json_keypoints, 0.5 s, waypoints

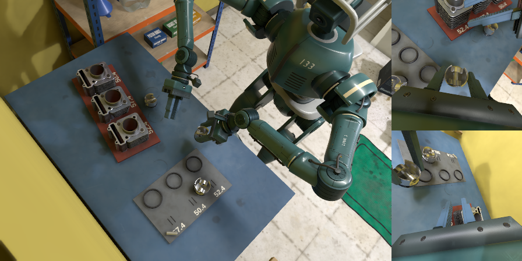R 528 -78 951, 58 58 -57, 70 -1 71, 22. L 446 16 911, 40 -42 -82, -73 -68 0, 51. Base. Camera 834 380 1866, -34 -35 -87, -85 51 13
{"right": {"points": [458.4, -147.1, 1020.0, 513.1, -77.4, 936.3, 543.0, -77.6, 966.4]}, "left": {"points": [398.4, 66.1, 1008.7, 420.1, -8.8, 910.8, 471.9, 39.9, 910.8]}, "base": [0.0, 0.0, 0.000]}

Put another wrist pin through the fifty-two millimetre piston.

{"right": {"points": [458.3, -146.9, 1020.1, 513.0, -77.2, 936.3, 543.0, -77.5, 966.5]}, "left": {"points": [323.8, 50.5, 979.9, 383.5, 3.0, 882.3, 398.4, 62.8, 881.7]}}
